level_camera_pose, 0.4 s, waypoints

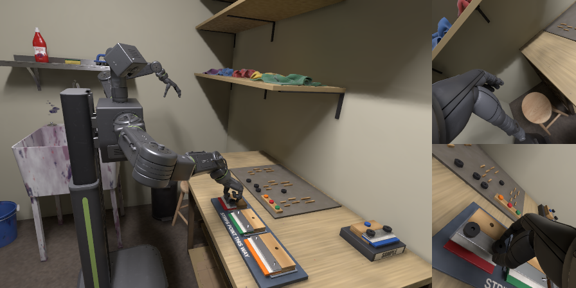R 97 501 812, 1 100 0, 97 -1 23, 16, tips 12 19 105, 14 58 106, 6 37 59, -8 34 53, -18 33 47. L -276 187 1529, 0 100 0, -92 0 -40, 81, tips 13 10 103, 18 -89 104, 3 -90 105, -11 -90 102, -24 -88 86. Base. Camera 559, 2 31 95, 100 -6 0
R524625453501600500597499523016t500500500i500500500m500500500r500500500l500500500 L431547632500600500408500460081t500500500i500500500m500500500r500500500l500500500 B500500500

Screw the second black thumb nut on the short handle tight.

R524625453501600500597499523004t488509500i513491499
